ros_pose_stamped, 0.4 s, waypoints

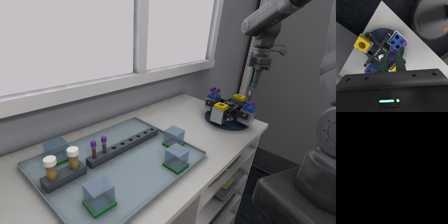R 509 -149 1018, 0 0 -100, -93 36 0, 14. Base. Camera -130 561 1264, 81 -41 -42, -41 -91 8
pose: {position: {x: 0.5094, y: -0.1486, z: 1.0177}, orientation: {x: 0.566, y: -0.824, z: 0.001, w: 0.001}}
gripper: {position: 0.0141}
base: {forward: 0.0000, left: 0.0000, turn_left: 0.000}

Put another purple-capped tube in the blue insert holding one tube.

pose: {position: {x: 0.5062, y: -0.1495, z: 0.9980}, orientation: {x: 0.566, y: -0.824, z: 0.001, w: 0.002}}
gripper: {position: 0.0094}
base: {forward: 0.0000, left: -0.0001, turn_left: 0.000}
